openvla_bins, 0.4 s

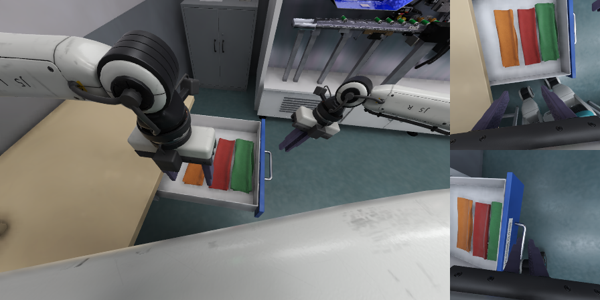R 228 -11 569, -31 50 81, 94 29 18, 15. L -82 67 369, 0 56 83, 99 12 -8, 80. Base. Head -10 56. Camera 1311, 0 -56 -83

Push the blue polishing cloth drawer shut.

137 171 148 131 112 139 31 74 138 103 128 128 128 159 128 128 128 128 128
